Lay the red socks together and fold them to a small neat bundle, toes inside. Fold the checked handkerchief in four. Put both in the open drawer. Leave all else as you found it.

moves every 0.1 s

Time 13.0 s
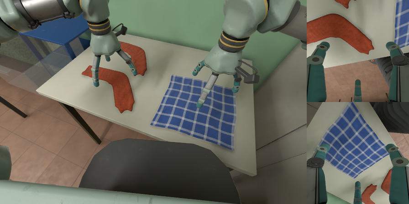C554 R548583328500600500400500508142t500418647i571541647m429541647e611540303 L463586352500600500600500492142t500582647i571459647m429459647e402535317

R500499499t500501500i499500500m501500500 L500499499t500499500i499501500m501501500
R496500501t500509500i492496500m508496500 L496500502t500491500i492505500m508505500
R489501506500499500500t500512500i490494500m510494500 L490501506501499500500t500488500i490506500m510506500
R476505514501497500500t500511500i491494500m509494500 L479504515501497500500t500489500i490505500m510505500
R461508523501495500500t500508499i491495499m509495499 L466507524502495500500t500492500i491505500m509505500
R449512530501493500500t500506500i491495500m509495500 L455509533502494500500t500494500i490505500m510505500
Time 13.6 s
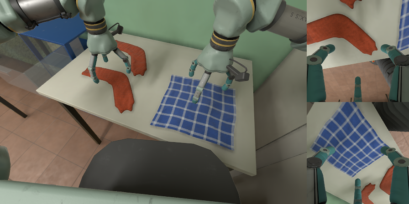C554 R542585332500600500400500506120t500432647i559534647m441534647e605541307 L458587356500600501600500494120t500568647i559466647m441466647e399535316

R441513534501492500500t500505500i491495500m509495500 L447511537502493501500t500495500i490506500m510506500
R438513536501492501500t500506500i490494500m510494500 L445511540502493501500t500495500i491506500m509506500
R438513536501492501500t500507500i490494500m510494500 L444511540503493501500t500493500i490506500m510506500
R439514537502492501500t500508500i490494500m510494500 L445511540503493501500t500492500i490506500m510506500
R439514536502492501500t500508500i490494500m510494500 L445511540503493501500t500492500i490506500m510506500
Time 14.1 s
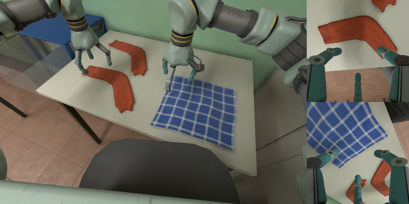C554 R518590346500600500400500495091t500442647i544526647m456526647e582542318 L436592371499600503600500504091t500559647i544475647m456475647e395537313

R439514537502492501500t500508500i490494500m510494500 L446511540503493501500t500492500i490506500m510506500
R439514537502492501500t500508500i490494500m510494500 L446511540503493501500t500492500i489506500m511506500
R440514536502492501500t500508500i489494500m511494500 L447511539503493501500t500491500i489506500m511506500
R442513535502492501500t500511500i489494500m511494500 L448510537503493501500t500489500i489506500m511506500
R450511529502493501500t500512500i489494500m511494500 L456508532503495501500t500488500i489506500m511506500
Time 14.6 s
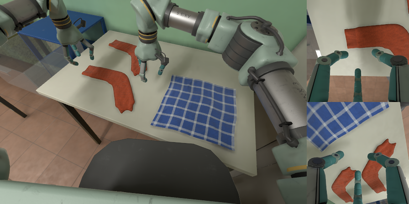C554 R493597361499600502401499484060t500455647i529517647m471517647e554544322 L415597388499600506599501514059t500545647i529483647m471483647e398540315

R463508522501494501500t500512500i490494500m510494500 L466505524503496501500t500488500i490506500m510506500
R477504513t500512500i495497500m505497500 L480503514t500487500i495503500m505503500
Rt500512500i496497500m504497500 Lt500487499i496502499m504502499
Rt500509500i499499500m501499500 Lt500493499i498501499m502501499
R501499499501500500500t500507497i488493495m512493495 Lt500493497i488507495m512507495
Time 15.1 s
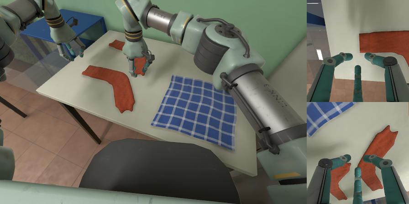C554 R483599367498600502402499478033t500473647i520512647m480512647e539544320 L406599395498600508599501517032t500527646i520488647m480488647e404542318

Rt500504500i499499500m501499500 L501498498t500497500i499501500m501501500
Rt500507498i491495496m509495496 Lt500495498i494504497m506504497
Rt500514495i486492492m514492492 Lt500487495i486508492m514508492
Rt500501500i500501500m500501500 Lt500500501i501500500m499500500
R501498497t500496503i508505504m492505504 L502497497t500496499i495503498m505503498
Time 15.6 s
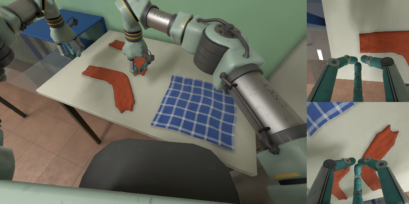C554 R483599367498600503402499478005t500486643i507504641m493504641e539544320 L405599395498600508599501517006t500516643i508496641m492496641e404542318

R502497497 L502496496t500506504i511493506m488493506
Rt500497502
Rt500499500
hold
Li502499500m499499500
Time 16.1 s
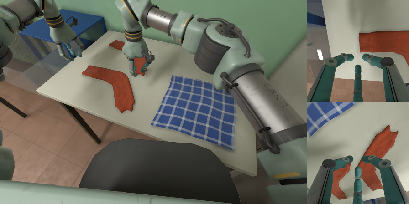C554 R483599367498600503402499478027t500478647i518511647m482511647e539544320 L406599394497600508599501517027t500522647i518489647m481489647e403542318

hold
hold
B500502498
B501508493
B501517485
B502526478
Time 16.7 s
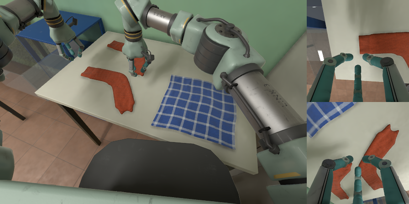C554 R483599367498600503402498478027t500478647i518511647m482511647e538544320 L405598394497600508599501517028t500522647i519489646m481489646e402542317

B503533471
B504540465
B505547459
B506552454
B507557450
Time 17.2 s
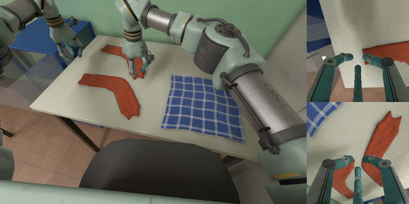C554 R483599367498600503402499478027t500478647i518511647m482511647e539544321 L405599395498600508599501517028t500522647i519489646m481489646e404542316

B507561447
B507564444
B508566442
L502498498 B508567441
B508567442
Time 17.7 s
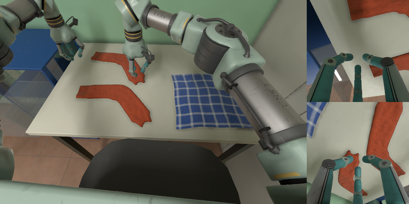C554 R483599367498600503402499478027t500478647i518511647m482511647e540544321 L406599395498600508599501517028t500522647i519489646m481489646e405542316

B508565443
B508563445
B507560447
B506555451
B506550456
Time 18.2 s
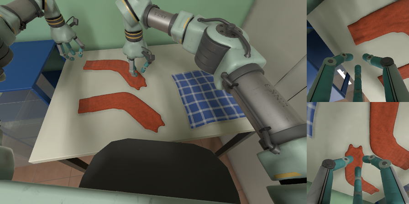C554 R484599367498600503402499478027t500478647i518511647m482511647e541544320 L406599394498600508599501517028t500522647i519489646m481489646e405542316

B505544461
B504538467
B503530473
R502498497 B502522480
B501514487
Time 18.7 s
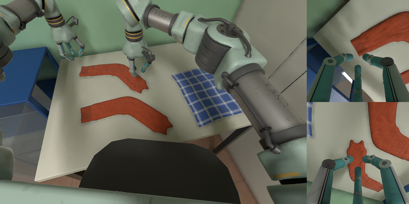C554 R484599367498600503402499478027t500478647i518511647m482511647e541544320 L406599394498600508599501517028t500522647i519489646m481489646e404541317

hold
hold
hold
hold
hold
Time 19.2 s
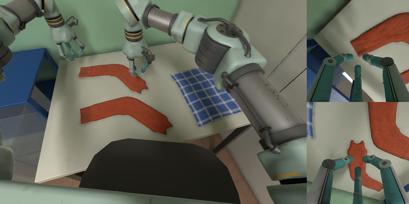C554 R483599367498600503402499478027t500478647i518511647m482511647e539544320 L406598394497600508599501517028t500522647i519489646m481489646e403541318

hold
hold
hold
hold
R502503498 L502502498
